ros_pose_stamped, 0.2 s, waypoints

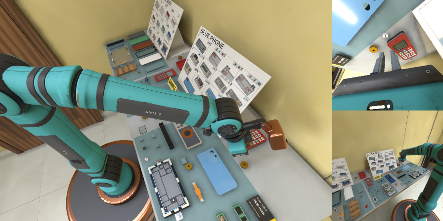R 679 -12 51, 40 -2 -92, 6 100 0, 17. Camera 496 -282 646, -13 62 -77, 99 2 -15
pose: {position: {x: 0.6789, y: -0.0124, z: 0.0513}, orientation: {x: 0.032, y: 0.979, z: -0.004, w: 0.202}}
gripper: {position: 0.0170}

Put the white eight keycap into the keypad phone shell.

pose: {position: {x: 0.6546, y: -0.0056, z: 0.0391}, orientation: {x: 0.114, y: 0.992, z: -0.004, w: 0.049}}
